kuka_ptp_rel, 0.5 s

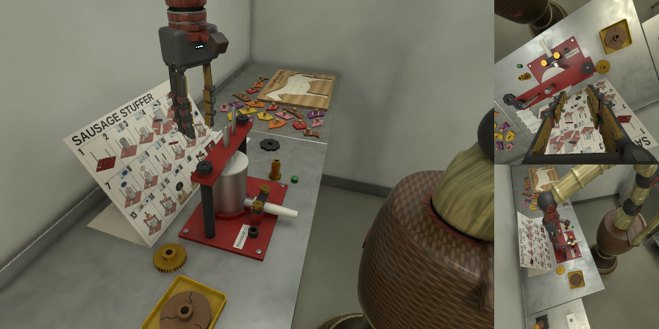R joints -24 9 23 85 -1 63 34, 564 231 287, 0 -1 -100, 18 98 -1, 46. Torso joints 261. Camera 185 618 560, 45 -68 -58, -83 -56 2

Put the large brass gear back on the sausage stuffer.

PTP_REL {A1 -8.17, A2 6.88, A3 1.24, A4 -4.15, A5 0.18, A6 -4.19, A7 -45.95}
